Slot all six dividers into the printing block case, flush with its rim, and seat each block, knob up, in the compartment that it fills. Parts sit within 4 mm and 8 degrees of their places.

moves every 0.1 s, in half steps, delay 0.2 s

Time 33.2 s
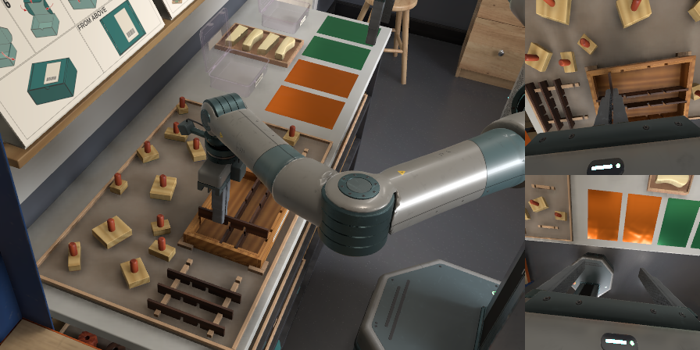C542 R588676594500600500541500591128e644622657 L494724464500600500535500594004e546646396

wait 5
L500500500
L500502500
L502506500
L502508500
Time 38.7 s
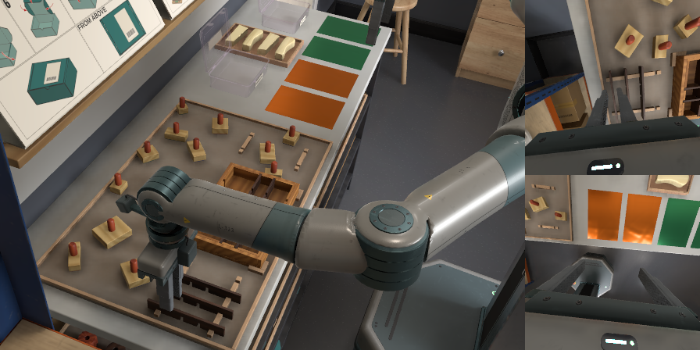C542 R588676594500600500541500591128e644622657 L475724411500600500535500594022e555647383

L502532500
L502520502
L502510500
hold
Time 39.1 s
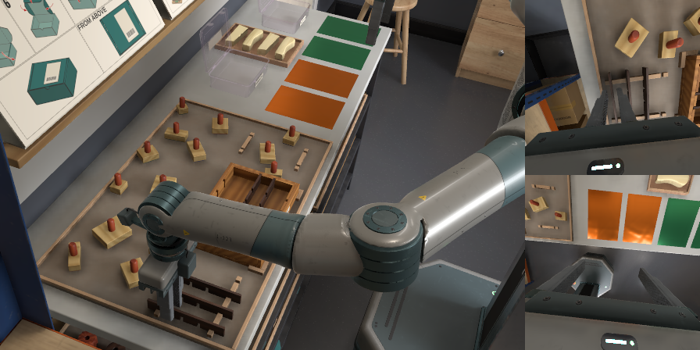C542 R588676594500600500541500591128e644622657 L475733411500600500535500594022e554649384

hold
hold
L502496502500500500478
hold
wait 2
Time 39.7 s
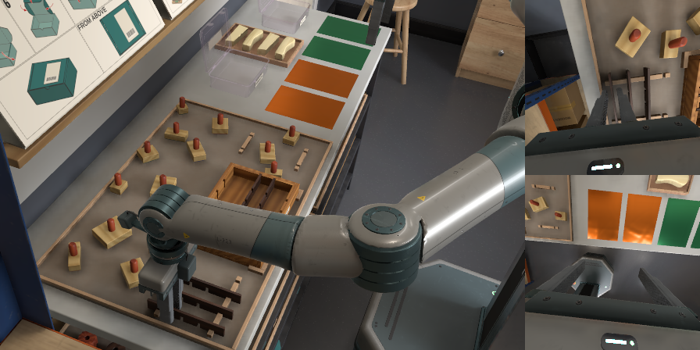C542 R588676594500600500541500591128e644622657 L475734411500600500535500594022e554649384

hold
L504486502
L504472504
L508448517
L516434537
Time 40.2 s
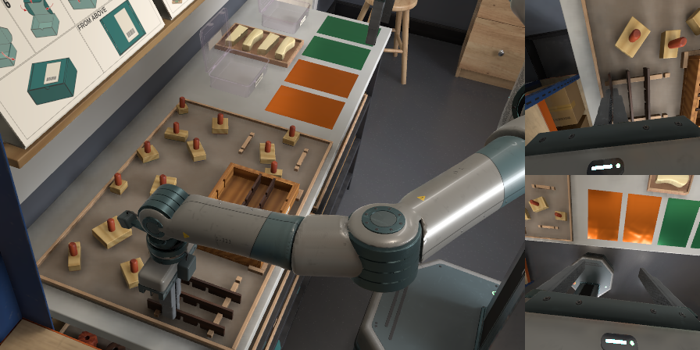C542 R588676594500600500541500591128e644622657 L475734411500600500535500594004e554649384

L529440572
L540458601
L546478620e482490520
L546490626e477492528
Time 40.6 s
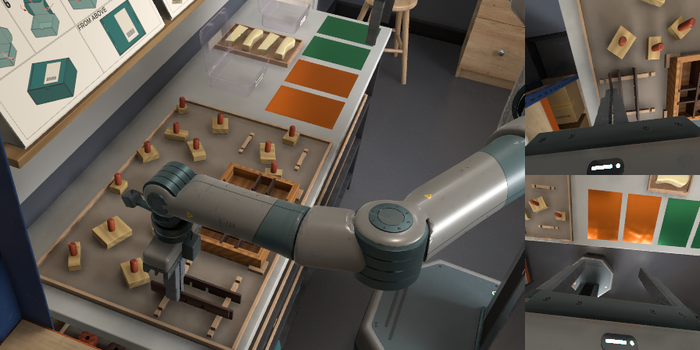C542 R588676594500600500541500591128e644622657 L477724417500600500535500594004e555646383

L547494630e473494535
L549498630e470498541
L548498628
L548498626
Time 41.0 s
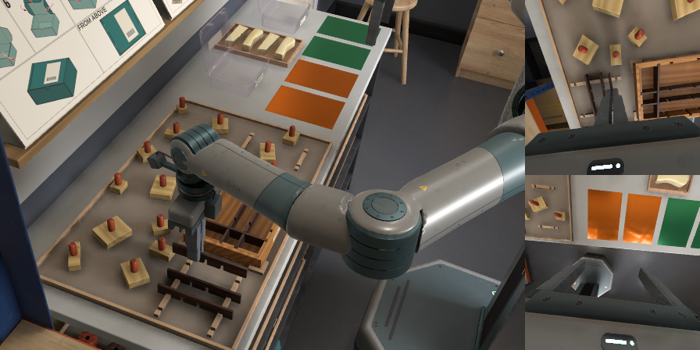C542 R588676594500600500541500591128e644622657 L485721439500600499535501594004e552645387

L545500616
L540502601
L527508570
L516510541
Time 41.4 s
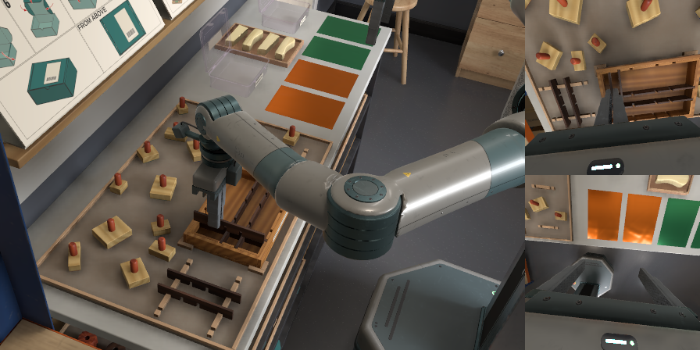C542 R588676594500600500541500591128e643622657 L493721461500600499535500594004e546645395

L508508517
L505504506
hold
hold
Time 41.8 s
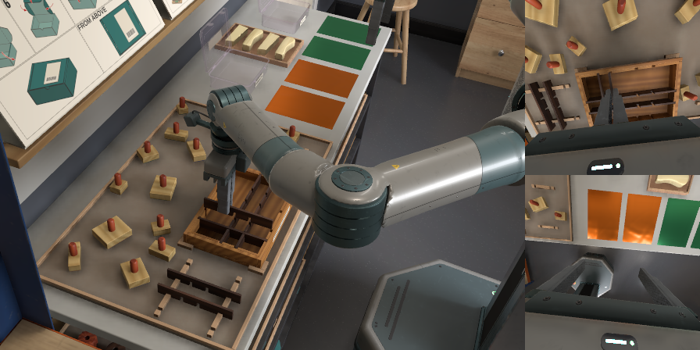C542 R588676594500600500541500591128e644622657 L497723471500600500535500594004e543646400

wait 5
L502498500
L502502500
L502506500
L502508500e497500506
L502512500e497502506
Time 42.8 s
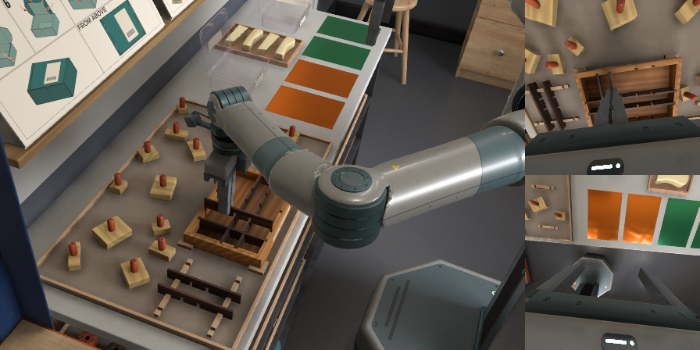C542 R588676594500600500541500591128e644622657 L497724471500600500535500594004e543646400

L502514500e497504506
L502520500500500502500e497510506
L502522502e497510506
L502522500
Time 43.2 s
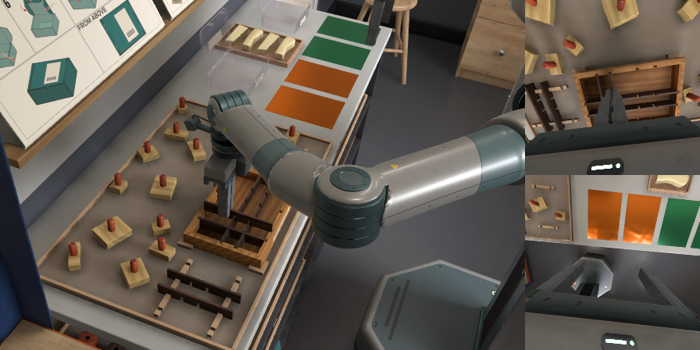C542 R588676594500600500541500591128e644622657 L497726471501600500535500594004e543647400

L502518500
L502512500
L502508500
hold
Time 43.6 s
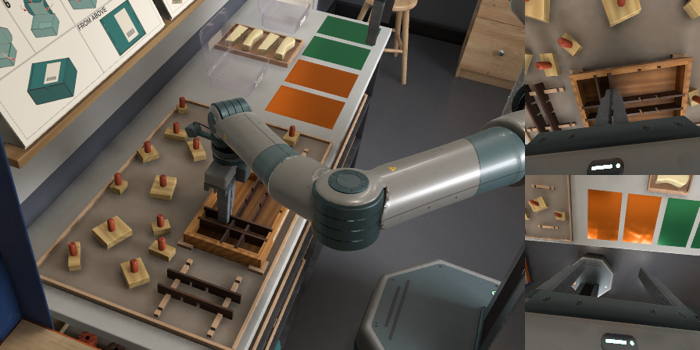C542 R588676594500600500541500591128e644622657 L497731471500600500535500594004e543648400

hold
hold
L502500500500500500510
hold
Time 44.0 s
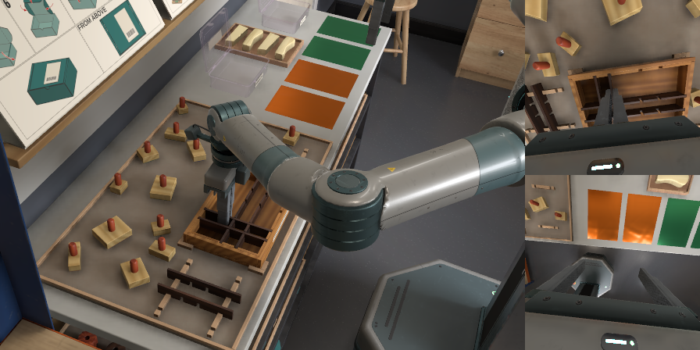C542 R588676594500600500541500591128e644622657 L497732471500600500535500594004e543649401

hold
hold
L502490502
L502480502
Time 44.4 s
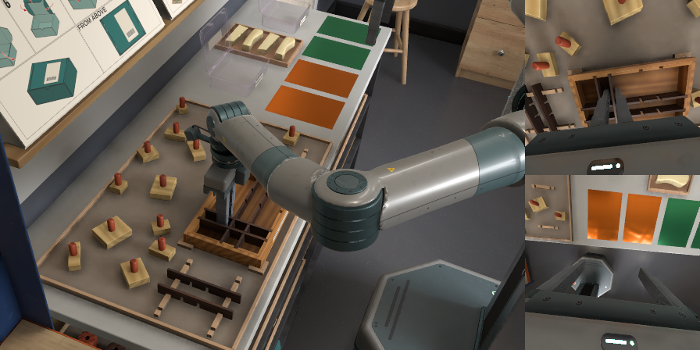C542 R588676594500600500541500591128e644622657 L497732471500600500535500594014e543649401

L502462496
L500442484
L502434458
L503442421
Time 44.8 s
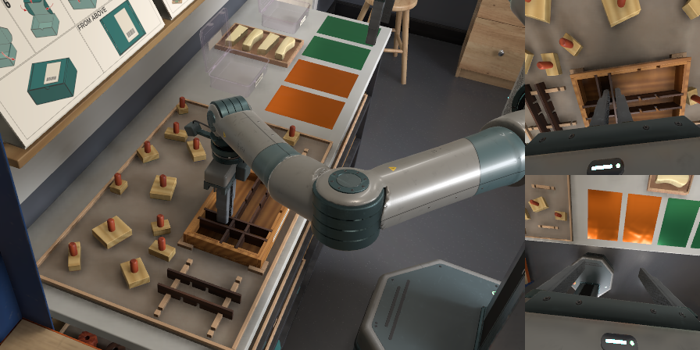C542 R588676594500600500541500591128e644622657 L497728470500600500535500594014e543648400

L502460391500500500508
L500480375e551492425
L500492371e553496429
L500498371e554498433
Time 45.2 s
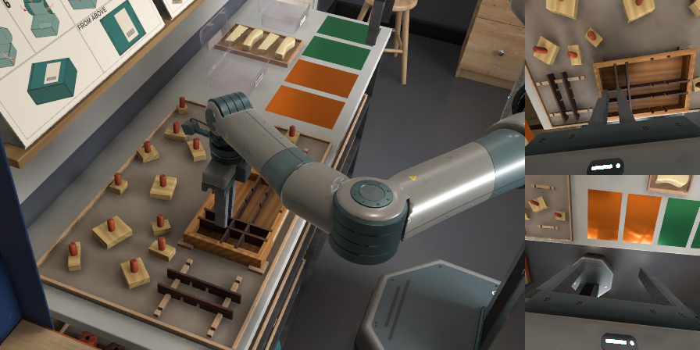C542 R588676594500600500541500591128e644622657 L497719456500600500535500594022e549644391

L502502379e551504441
L502506393e542506454
L502512419e529506469
L501516450e518504482
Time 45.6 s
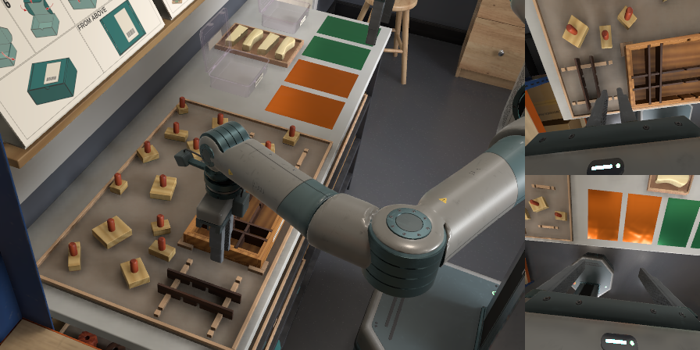C542 R588676594500600500541500591128e644622657 L496719433500600500535500594022e559644378

L502514476
L501506492
hold
hold
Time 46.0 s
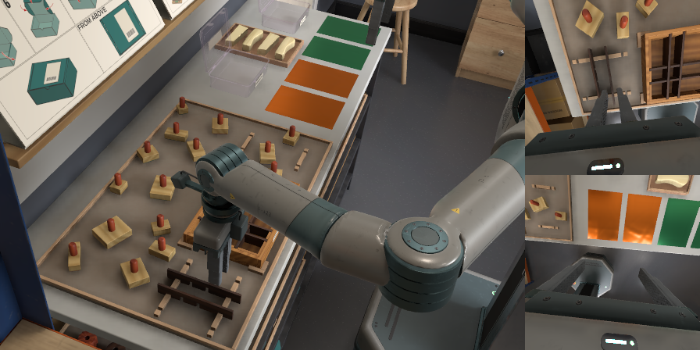C542 R588676594500600500541500591128e644622657 L496722424500600500535500594022e564645373

hold
L502498500
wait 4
L504510502
L504524502
L502540502
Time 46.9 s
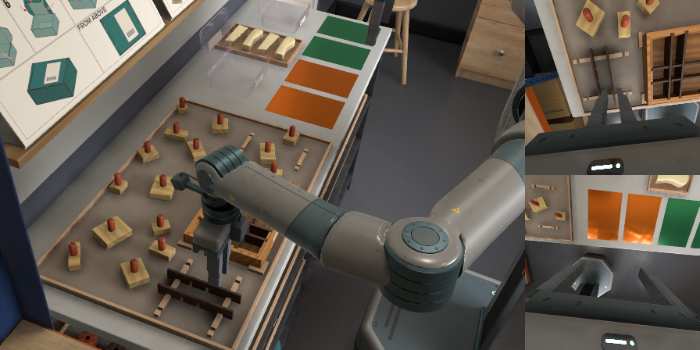C542 R588676594500600500541500591128e644622657 L496722424500600500535500594022e564645373

L500546500
L502542500
L502532502
L504520502
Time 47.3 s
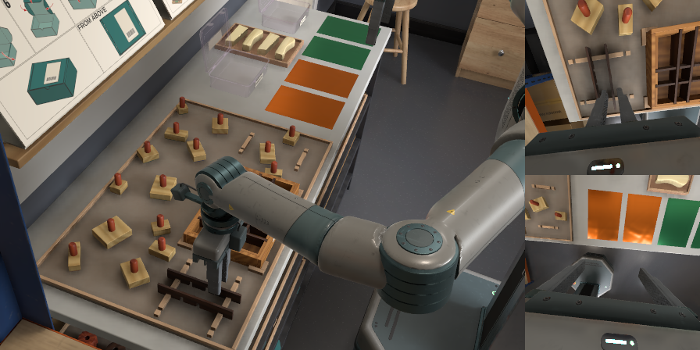C542 R588676594500600500541500591128e644622657 L496730424500600500535500594022e563647374

L502510502
hold
hold
hold
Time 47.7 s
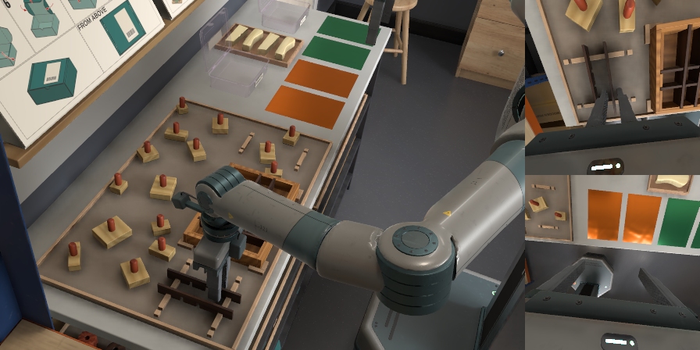C542 R588676594500600500541500591128e644622657 L496734424500600500535500594022e563648374

L502496502500500502478
hold
hold
hold
L502496500
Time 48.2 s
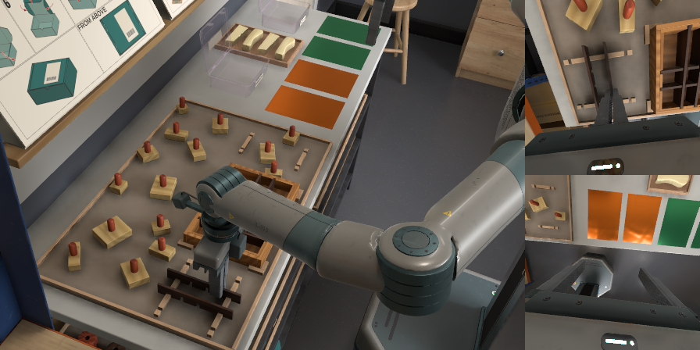C542 R588676594500600500541500591128e644622657 L496734424500600500535500594004e563648374

L502486500
L502474502500502500500
L505456510500512500500
L506446520500524500500
L507448531500542500500
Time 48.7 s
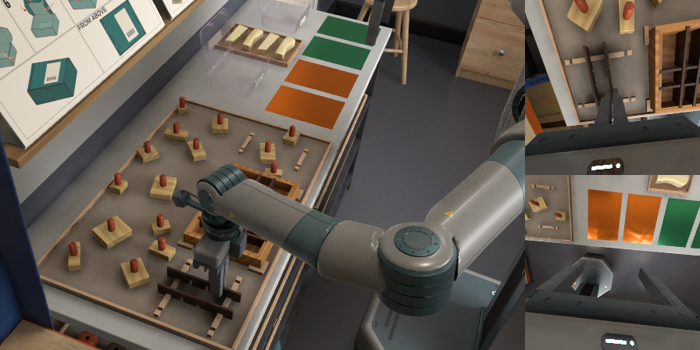C542 R588676594500600500541500591128e644622657 L496732424500600500535500594004e563648374

L508460543500560500500e480486518
L509474553500570498500
L510482557500574500500
L510488559500574500500
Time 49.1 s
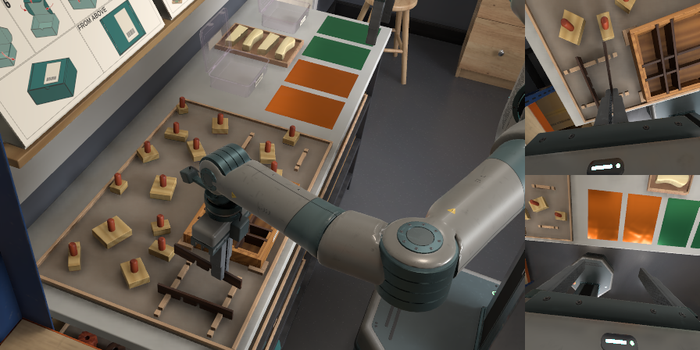C542 R588676594500600500541500591128e644622657 L497723429499600500556500583004e562646375

L510492559500574500500
L510494557500572500500
L510496559500574500500e471496531
L510496559500574500500e471496533
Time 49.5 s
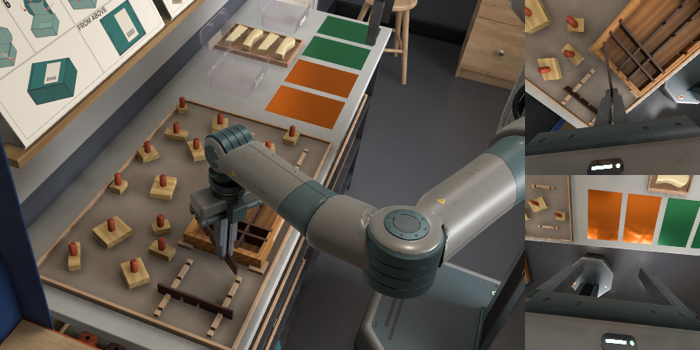C542 R588676594500600500541500591128e643622657 L498721439500600500587500549004e558645379

L510496559500574500500e471496535
L512498559500574500500e473500535
L512498559500574502500e473500535
L512498559500574502500e473502537
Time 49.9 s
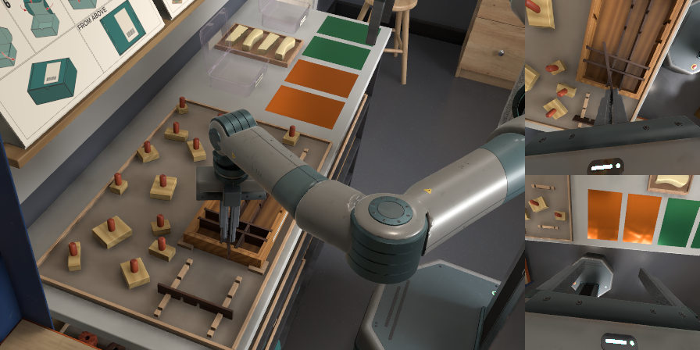C542 R588676594500600500541500591128e644622657 L499721450500600500600500505004e554644385

L510498559500574500500e472500539
L510496559500574500500
L510496559500574500500
L510498559500572500500
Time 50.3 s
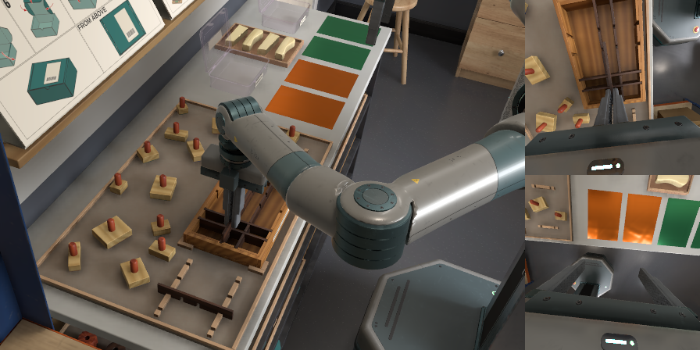C542 R588676594500600500541500591128e644622657 L501721460500600500591500459004e549644391

L510498557502572500500
L510498559502574500500
L510498557500574500500e474498545
L510498559500574500500e474496547
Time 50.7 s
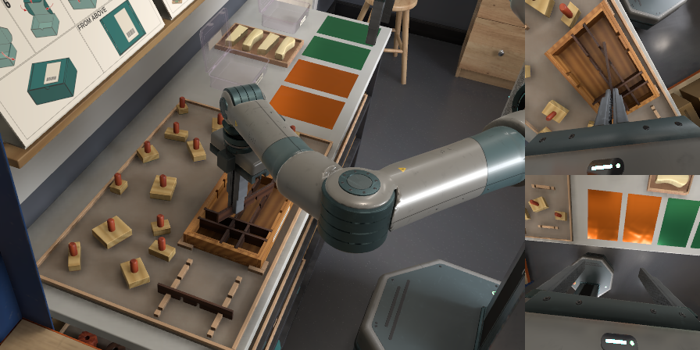C542 R588676594500600500541500591128e644622657 L503721471500600500564500423004e545645398

L510498559500574500500e477498548
L510498559500574502500e477500548
L510498559500574502500e479500548
L509500555500572500500
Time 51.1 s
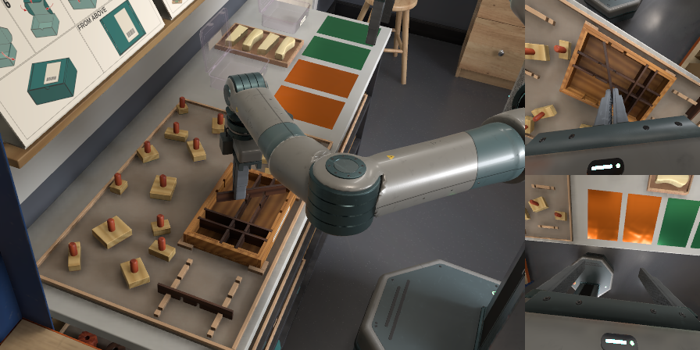C542 R588676594500600500541500591128e644622657 L504721482500600500522500402004e541644405

L509504551500566500500
L508508537502548500500
L506510524502528500500
L505508510
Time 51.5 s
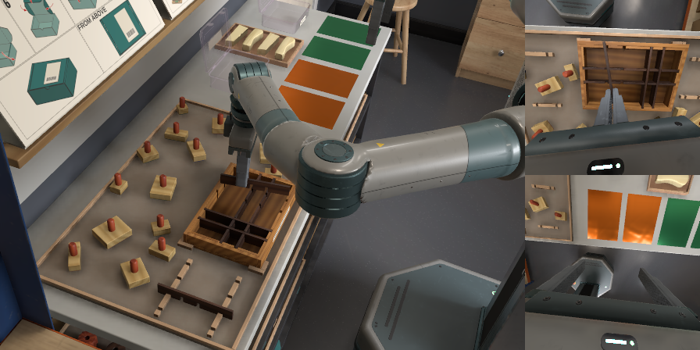C542 R588676594500600500541500591128e644622657 L505722492500600500477500403004e537644413

L502504504500504500500
hold
L502498500
hold
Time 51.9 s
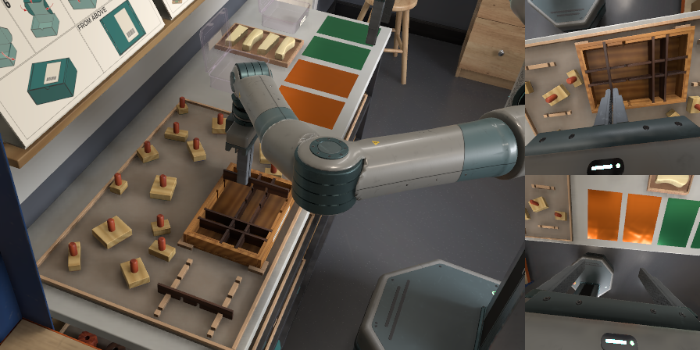C542 R588676594500600500541500591128e644622657 L506724495500600500465500406004e536646416

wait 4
L502500500
L502502498
L502506498
L502508498
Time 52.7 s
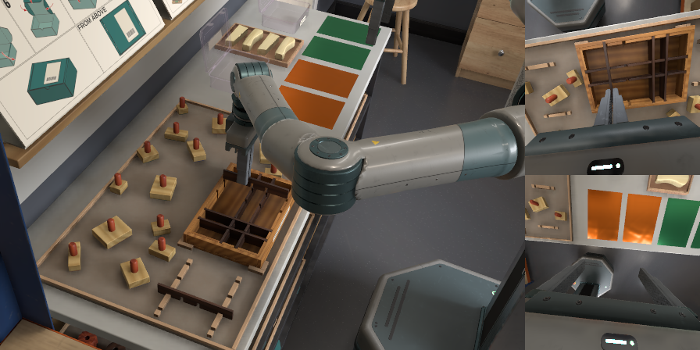C542 R588676594500600500541500591128e644622657 L506724495500600500465500406004e536646416

L502512500
L502514500
L502520500
L502524500
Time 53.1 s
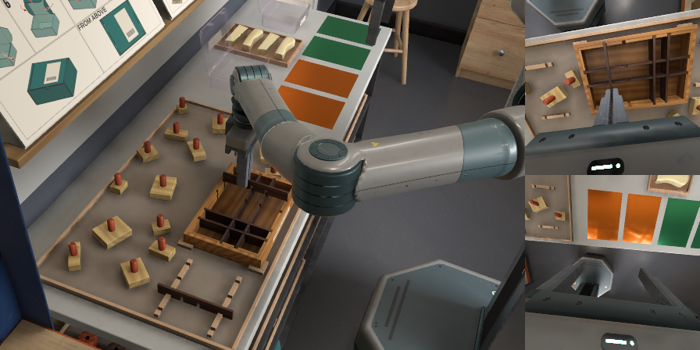C542 R588676594500600500541500591128e644622657 L506726495500600500465500406004e536646416

L502524500
L502520500
L502512500
L502506500
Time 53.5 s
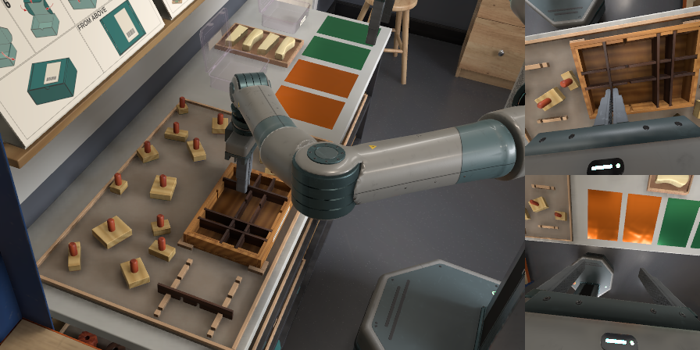C542 R588676594500600500541500591128e644622657 L506730495500600500465500406004e536649416

L502502500
hold
hold
L502498500500500500510
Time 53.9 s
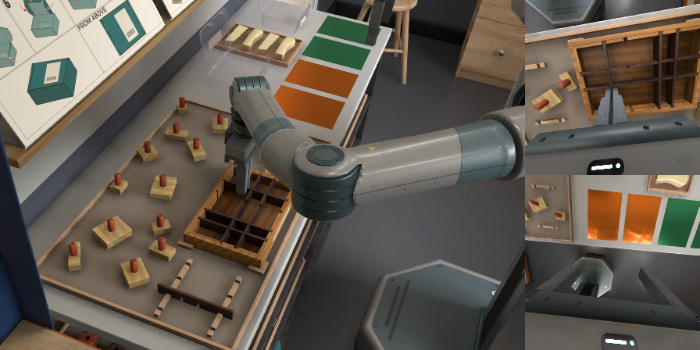C542 R588676594500600500541500591128e644622657 L506732495500600500465500406004e536650416

hold
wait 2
L502496500
L502488500
L502476498
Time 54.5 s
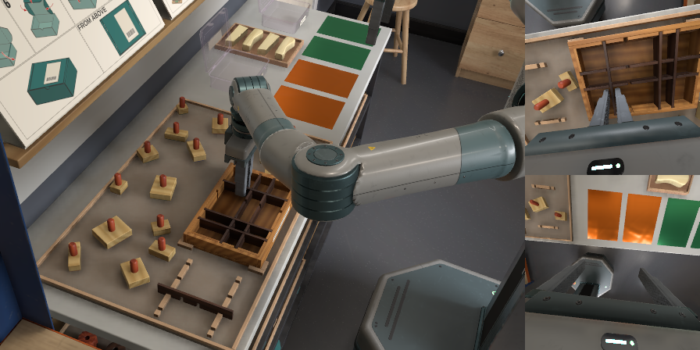C542 R588676594500600500541500591128e644622657 L506732495500600500465500406014e536650416

Re498504500 L501456488e501476492
L497442470e508466475
L490444437
L487460405500500500508
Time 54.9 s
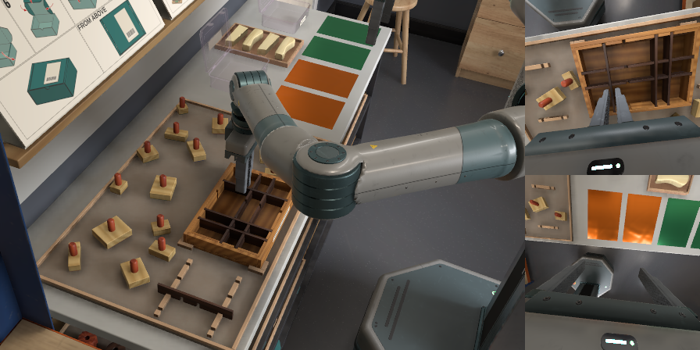C542 R588676594500600500541500591128e644622657 L506727494500600500465500406014e537648416

L483478383
L482490375
L480496375
L480498377e545500425
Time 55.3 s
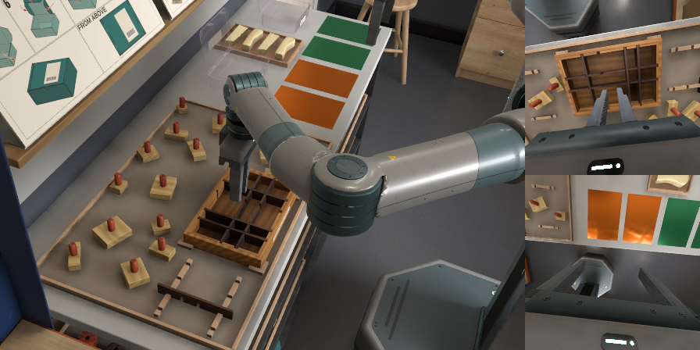C542 R588676594500600500541500591128e644622657 L503720477500600501465501406022e542644404

L480498377e546498431
L482498375e546498435
L482498375e545502443
L482498375e543502446
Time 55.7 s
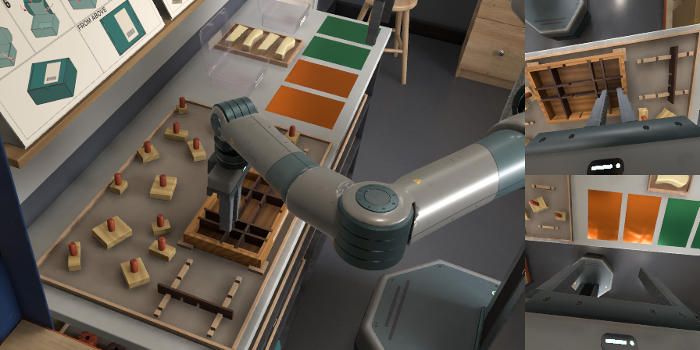C542 R588676594500600500541500591128e644622657 L499720455500600501465501406022e550644389

L482498377e542502452
L482498379e538502458
L484500391e531502469
L485502409
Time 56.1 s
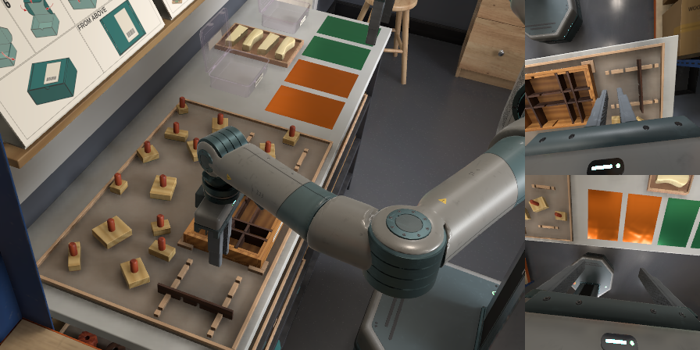C542 R588676594500600500541500591128e644622657 L495720432500600501465501406022e559644378

L490504435
L496506460
L500504480
hold
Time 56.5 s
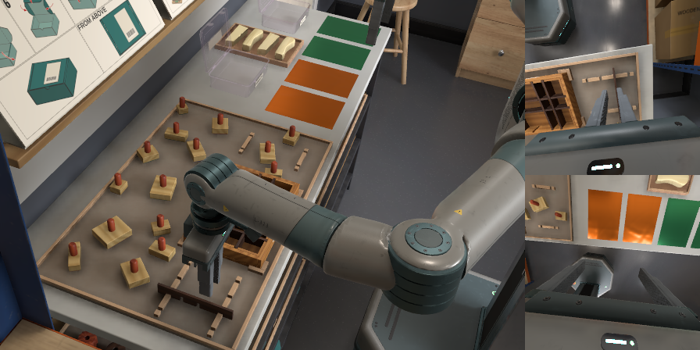C542 R588676594500600500541500591128e644622657 L492721416500600501465501406022e565645373

hold
hold
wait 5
L502510502
L502524502
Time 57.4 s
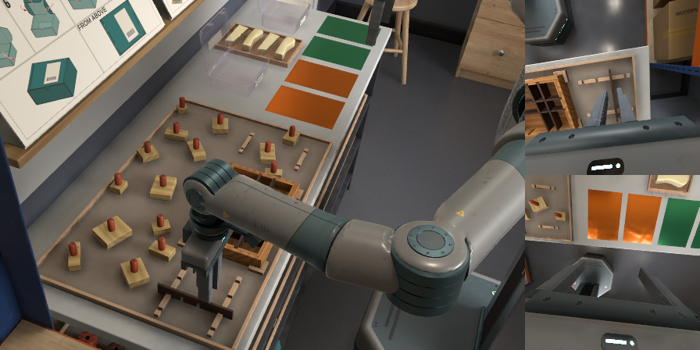C542 R588676594500600500541500591128e643622657 L492722415500600500465500406022e565645372

L502538502
L500544502
L502542502
L502534500
